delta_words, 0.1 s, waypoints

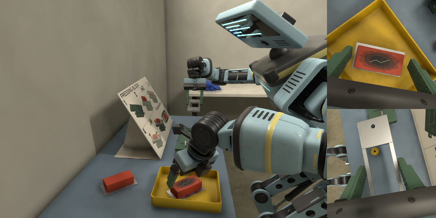R 145 280 988, -9 86 -51, -98 0 19, 57. L 55 377 520, -23 89 39, 87 1 50, 100. Base. Camera 1229, -1 30 95, 100 3 0

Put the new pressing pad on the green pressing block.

R up 1 ccw 1 close 11 L left 11 up 32 away 1 tipaway 0 B500500500
